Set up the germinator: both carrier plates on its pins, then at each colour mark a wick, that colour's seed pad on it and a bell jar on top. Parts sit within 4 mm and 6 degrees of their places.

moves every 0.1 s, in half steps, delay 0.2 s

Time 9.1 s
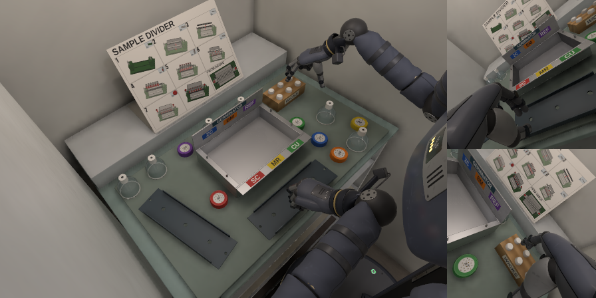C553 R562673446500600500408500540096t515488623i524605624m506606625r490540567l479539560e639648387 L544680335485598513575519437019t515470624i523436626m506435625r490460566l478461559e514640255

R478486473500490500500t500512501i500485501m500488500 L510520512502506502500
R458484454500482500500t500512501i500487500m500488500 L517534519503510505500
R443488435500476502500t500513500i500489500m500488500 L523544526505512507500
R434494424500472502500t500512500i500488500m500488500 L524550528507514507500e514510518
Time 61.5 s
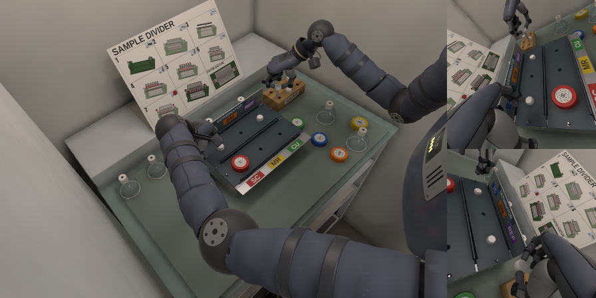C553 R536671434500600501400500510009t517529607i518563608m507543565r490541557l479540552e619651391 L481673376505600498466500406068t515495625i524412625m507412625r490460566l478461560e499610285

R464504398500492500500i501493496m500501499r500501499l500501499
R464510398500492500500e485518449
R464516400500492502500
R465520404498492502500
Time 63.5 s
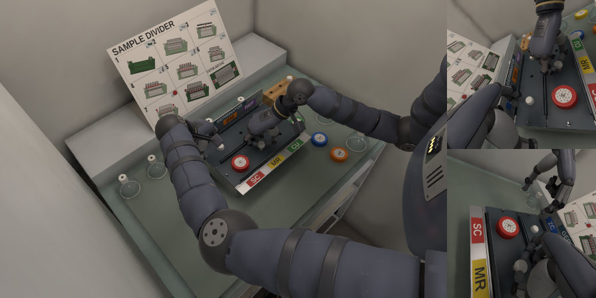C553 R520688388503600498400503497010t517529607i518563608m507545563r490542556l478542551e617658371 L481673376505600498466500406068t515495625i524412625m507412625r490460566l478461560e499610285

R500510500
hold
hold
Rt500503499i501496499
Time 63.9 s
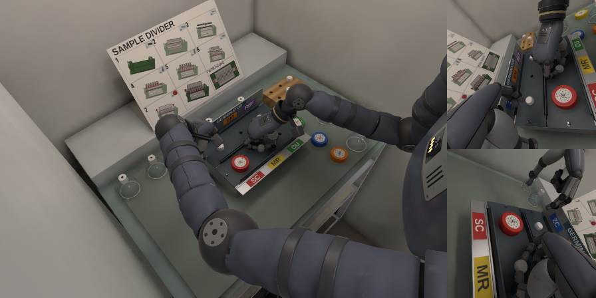C553 R520691388503600498400503497010t517529607i518563608m507545563r490542556l478542551e617658371 L481673376505600498466500406068t515495625i524412625m507412625r490460566l478461560e499610285

Rt500499500i500499500
Rt500498500i500501500
R500496500t500497500i500503500
R502484500t500496500i500504500
R502468502t499492501i499508499m500499503r500499502l500499501
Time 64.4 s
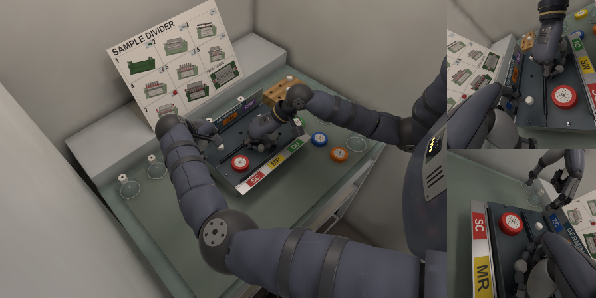C553 R520691388503600498400503497012t517528607i518564608m507545563r490542556l478542551e617658371 L481673376505600498466500406068t515495625i524412625m507412625r490460566l478461560e499610285

R509448507t499495499i499508499m500499506r500497503l501497503
R520434517502502500500r500499506l500499504
R536438529502504502500t500500499m500500506r500500504l500499503e516494516
R547450539502504502500m500500505r500500503l500501504e526494516
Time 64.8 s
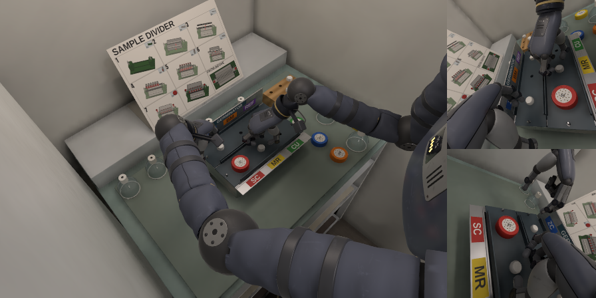C553 R521684389503600498400503497023t517520607i517572607m507544566r490541558l478541552e617658373 L481673376505600498466500406068t515495625i524412625m507412625r490460566l478461560e499610285

R543468537m500499505r500500502l501499504
R532484529500502500500r500500502
R516494514r500500502l501499502
Rr500500502 L498500500
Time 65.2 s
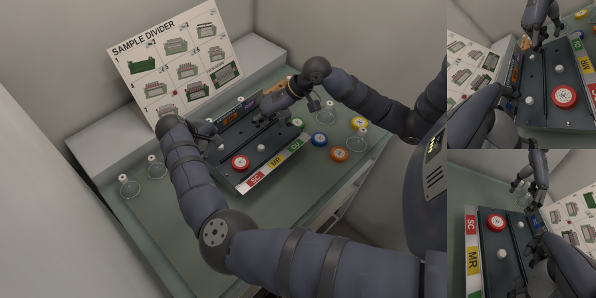C553 R530673396501600500400501500023t517520606i517574607m507544573r490540563l478540557e622656377 L481673376505600498466500406068t515495625i524412625m507412625r490460566l478461560e499610285

Rr500500502
hold
hold
B500500493
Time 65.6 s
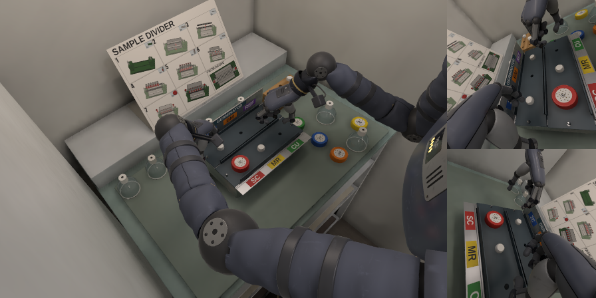C553 R532673398501600499400501500023t517520606i517574607m507543574r490540565l479539559e624656377 L481673376505600498466500406068t515495625i524412625m507412625r490460566l478461560e499610285

B500500482
B500500468
R504500503 L504500503 B500500456
L503500505 B500500446
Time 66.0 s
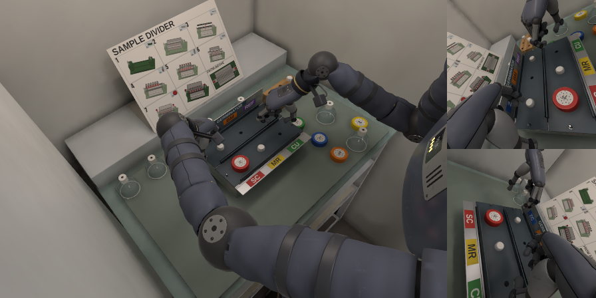C553 R534673400501600499400501503023t517520606i517574607m507543574r490540566l479539559e625656377 L482673379505600498463500407068t515495625i524412625m507412625r490460566l478461560e499610287

R504500503500502500500 B500500437
B500500431
L502498500 B500500426
B500500424
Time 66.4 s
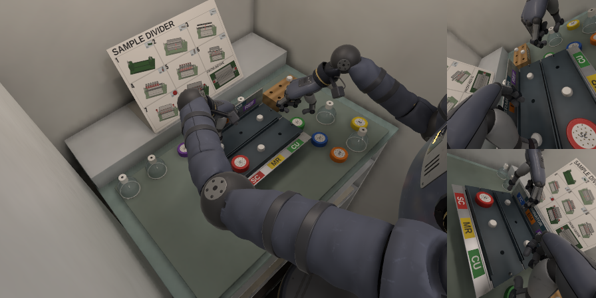C553 R551673410501600499402501519023t517520606i517574607m507543574r490540566l479539559e638656373 L497673397505600497449500414068t515495625i524412625m507412625r490460566l478461560e499610304

B500500424
B501500426
B501500431
B500500438
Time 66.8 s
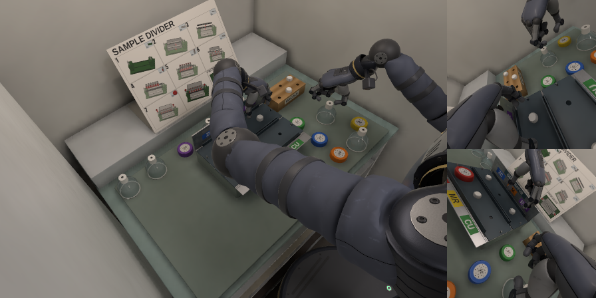C553 R578673419501600499409501541023t517520606i517574607m507543574r490540566l479539559e654656363 L523673419504600496431500427068t515495625i524412625m507412625r490460566l478461560e503610328

B500500447
L498500498502500500500 B500500457
R498500500 B500500468
L496500497 B500500481
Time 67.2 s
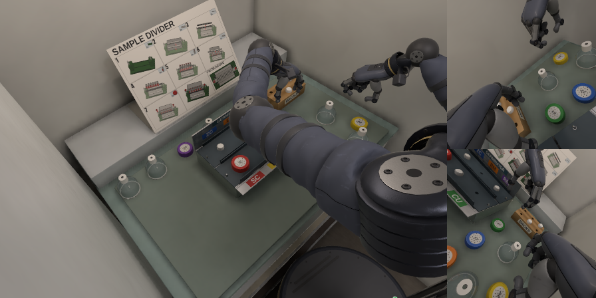C553 R602673422501600499418501557023t517520606i517574607m507543574r490540566l479539559e666656353 L548673433503600495419500442068t515495625i524412625m507412625r490460566l478461560e511610347

R496500499
L494500499
hold
hold
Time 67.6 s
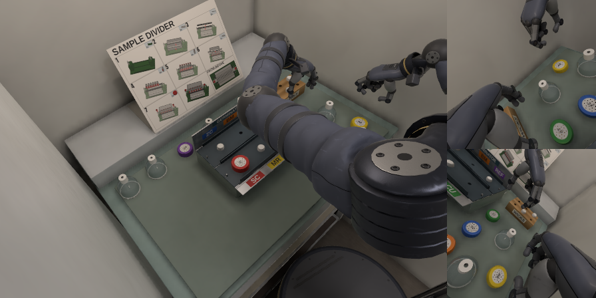C553 R611673422500600499422501563023t517520606i517574607m507543574r490540566l479539559e670656349 L557673436502600496415500447068t515495625i524412625m507412625r490460566l478461560e514610353

hold
hold
R500506500e500506500 L500506500e500506500
R500522500e500522500 L500522500e500522500
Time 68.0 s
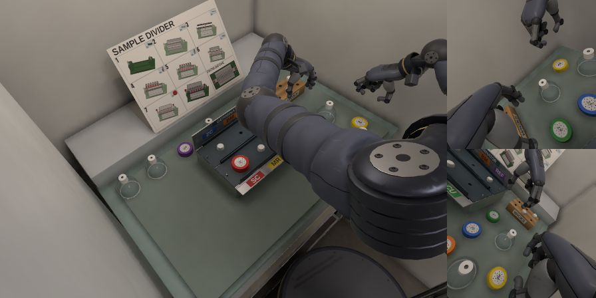C553 R610673422501600499422501563023t517520606i517574607m507543574r490540566l479539559e669656349 L556673436503600496415500447068t515495625i524412625m507412625r490460566l478461560e514610353

R500538500e500538500 L500538500e500538500
R500546500e500544500 L500546500e500544500
R500544500e500544500 L500544500e500544500
R500536500e500542502 L500536500e498540500
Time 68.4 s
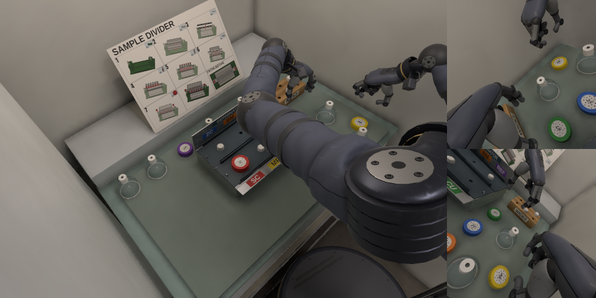C553 R610679422501600499422501562023t517520606i517574607m507543574r490540566l479539559e669663349 L556679436503600496415500447068t515495625i524412625m507412625r490460566l478461560e514617353

R500522498e500526502 L500522500e498526500
L498506500
R500500500
hold
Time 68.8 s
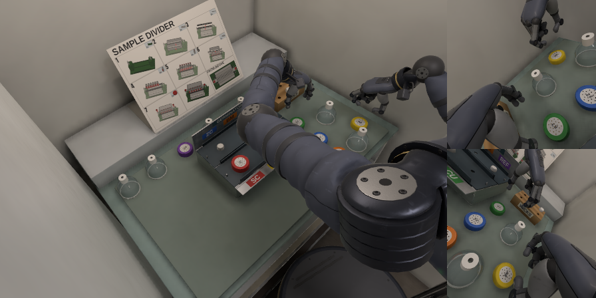C553 R610685422501600499422501562023t517520606i517574607m507543574r490540566l479539559e669669349 L556686436503600496415500447068t515495625i524412625m507412625r490460566l478461560e514623353

hold
L508492487502496502500
L518484470504490503500
L530482450507484505500
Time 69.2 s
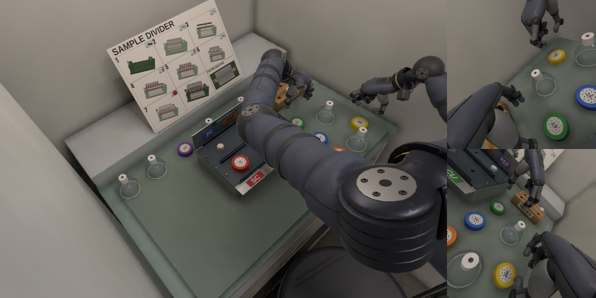C553 R610685422501600499422501562023t517520606i517574607m507543574r490540566l479539559e669668349 L556685436503600496415500447068t515495625i524412625m507412625r490460566l478461560e514623353

L538488431509478507500
L549500416511474510500
L558514407511470510500
L554532417511472508500
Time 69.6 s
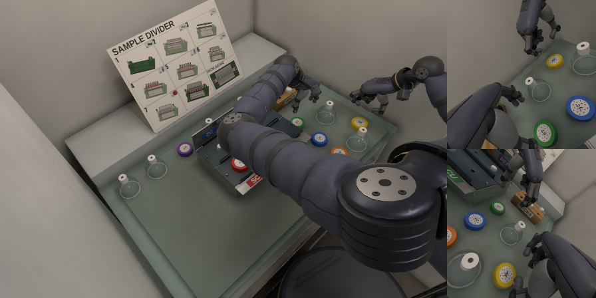C553 R610685422501600499422501562023t517520606i517574607m507543574r490540566l479539559e669669349 L561682426498600501422499438068t515495625i524412625m507412625r490460566l478461560e502622345

L544548436509478507500
L526552459505486505500
L513546480502494502500
L505532493500498502500
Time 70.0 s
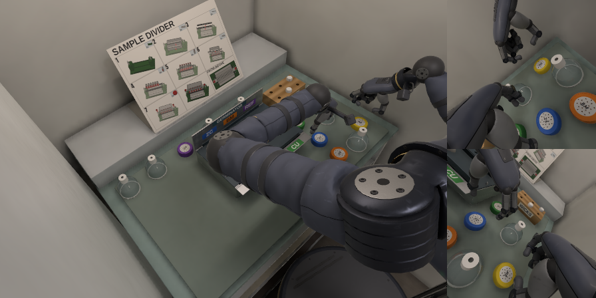C553 R610685422501600499422501562023t517520606i517574607m507543574r490540566l479539559e669669349 L572689409491599508436500424068t515495625i524412625m507412625r490460566l478461560e498629338

hold
hold
hold
R486500512 L498514502t500495500i500506500m500505500
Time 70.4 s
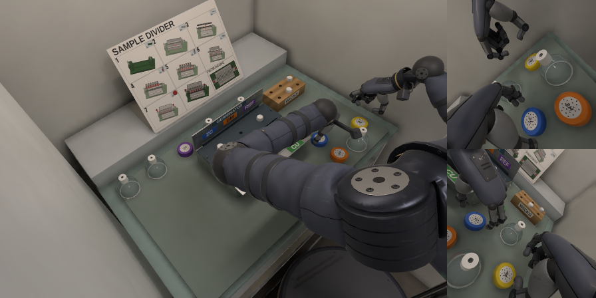C553 R610685422501600499422501562023t517520606i517574607m507543574r490540566l479539559e669669349 L574696406489599509438500422068t515495625i524412625m507412625r490460566l478461560e500634336

R472500526 L497528504
R453502546 L500532502i500506500m500505500
R437502562 L502528500t500496500i500505500m500505500
R427502572 L500520500t500496500i500505500m500505500
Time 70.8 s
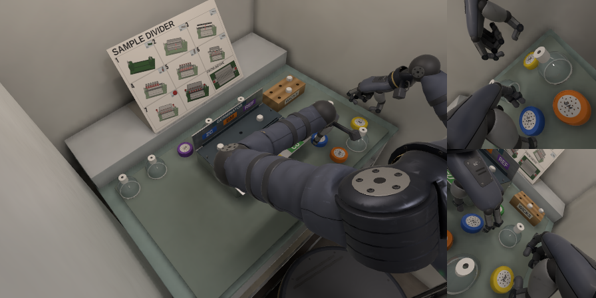C553 R607685425501600499422501562023t517520606i517574607m507543574r490540566l479539559e667669352 L573698407489599509438500422060t515491625i524416625m507415625r490460566l478461560e501635335

R423502574 L500510500t500496500i500505500m500505500
R422502576502500500500e428482562 L500504500t500501500i500505500m500505500
R422504576e440474568 Lt500498500i500501500m500501500
R422504576e453464574 Lt500492500i499502500m500502500r500500499l501500499
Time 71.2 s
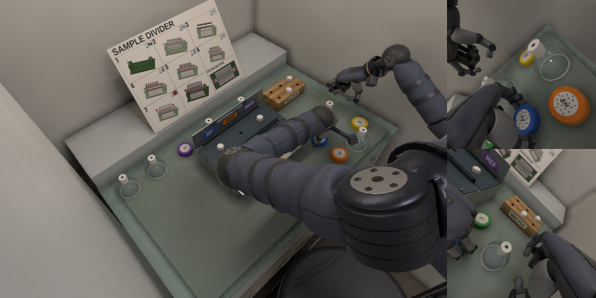C553 R592686439501600498422502562023t517520606i517574607m507543574r490540566l479539559e654667367 L573703407489599509438500422052t515488625i524422625m507421625r490460566l478461560e502637335

R424506576502500502500e449460571 Lt501487499i499503500m500503499r500500497l501500497
R422506576e449450569 Lt501487499m500504499
R421508573e451440572 Lt501487498i500506499m500507498r500500497l501500497
R425508572e455430572 L500498500i500507499r500500497
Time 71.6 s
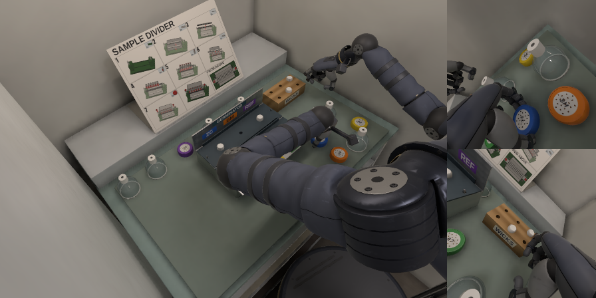C553 R576687456501600499422501562023t517520606i517574607m507543574r490540566l479539559e642660383 L573703407489599509438500422050t515487625i524423625m506422626r490460564l479461558e502637335

R434510567e449430561 L500492500l501500498
R452510552504500503500e450446541 L500480500t500488499i499507499r500500497l500500498
R467512532 L500468500
R484508514i500499500 L496444497r500499497l500500498e480470509
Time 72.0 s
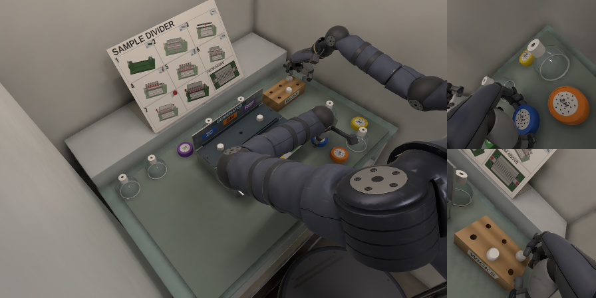C553 R560689472501600499422501562023t517520606i517574607m507543574r490540566l479539559e630645398 L573702407489599509438500422049t515486624i524423625m507422625r490460561l479461555e502637335

R495502503 L488420496e471456508
R500500500500500500500 L471410494500502500500e458448500
L453414491500506500500r500499499l500499499
L431428486498508500500
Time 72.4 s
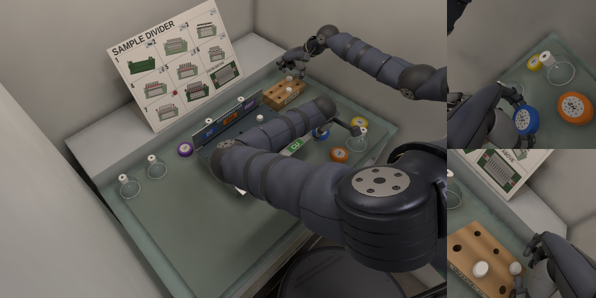C553 R555691476500600500421500562023t517520606i517573607m507543574r490540566l479539559e625640401 L572691406489599509438500422049t515487624i524423625m507422625r490460558l479461553e498631336

L415442484498510500500
L406458480500512500500r499499499l500499499
L402472480500512500500
L400484479500512500500
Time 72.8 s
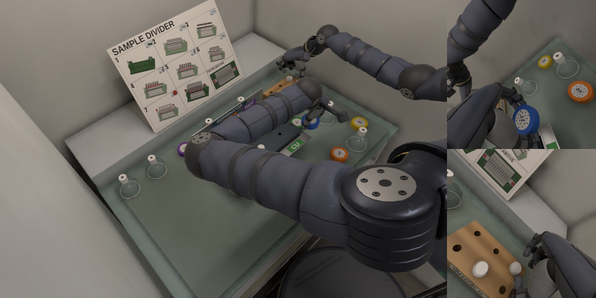C553 R555691476500600500421500562023t517520606i517573607m507543574r490540566l479539559e625640401 L558675404489599509434500425049t515487624i524423625m507422625r490459557l478460552e486619331

L398492479500512500500
L396500479498512500500e466470441
L398506479498512500500
L398510479500512500500
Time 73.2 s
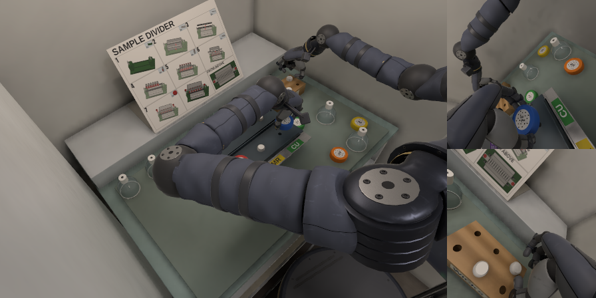C553 R555691476500600500421500562023t517520606i517573607m507543574r490540566l479539559e625640401 L537670399490599511427500432049t515487624i524423625m507422625r490458556l478459551e475612316

L400516479500512500500
L400520479500512500500
L400524479500512500500t502487498r500499499l500499500
L406526480500512502500
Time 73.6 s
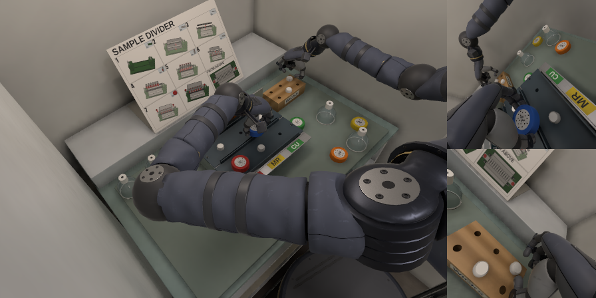C553 R555691476500600500421500562023t517520606i517573607m507543574r490540566l479539559e625640401 L514673395492599511421500438049t515487624i524423625m507422625r490458556l478459551e470609304

L418528482500510502500
L439526487500508500500e501506496
L461520492500506500500
L480510497
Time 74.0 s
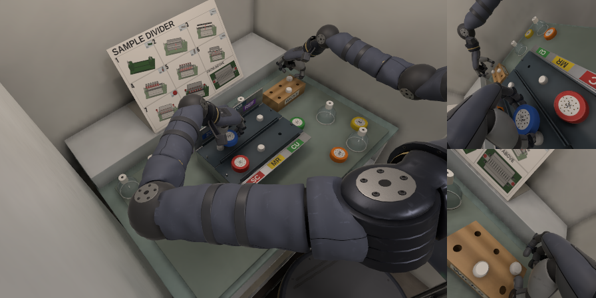C553 R555691476500600500421500562023t517520606i517573607m507543574r490540566l479539559e625640401 L492679390493599512416500446049t516487624i524423625m507422625r490457556l478458551e469612298

hold
hold
hold
hold
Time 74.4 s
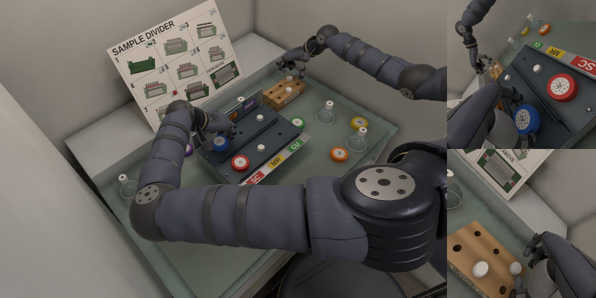C553 R555691476500600500421500562023t517520606i517573607m507543574r490540566l479539559e625640401 L489681390493599512415500447049t516487624i524423625m507422625r490457556l478458551e469612298

Lt500488499
L502500500
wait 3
L502506500496500497500
L502514502495500495500
L499518504
L500520502498500500500
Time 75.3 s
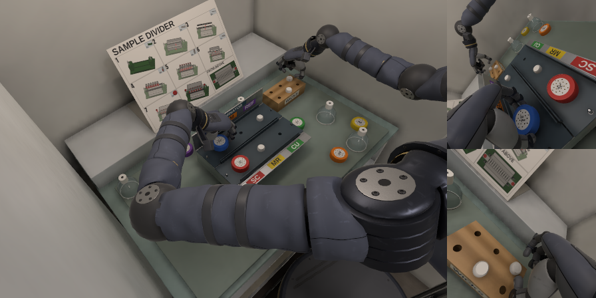C553 R555691476500600500421500562023t517520606i517573607m507543574r490540566l479539559e625640401 L489681390493599511415500447049t515487624i524423625m507422625r490457556l478458551e469612299

L500516500
L500512498
hold
hold
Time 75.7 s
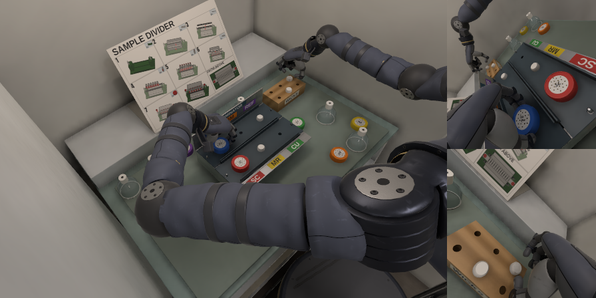C553 R555691476500600500421500562023t517520606i517573607m507543574r490540566l479539559e625640401 L489686390495599509415500447049t515487624i524423625m507422625r490457556l478458551e471615301

hold
R500512500t500505500i500495500 L500498500t500494500i500503500m500503500
R500524502 Lt500499500i500501500m500501500
R500526500i501495500 L500498500t500501500i500498500m500498500
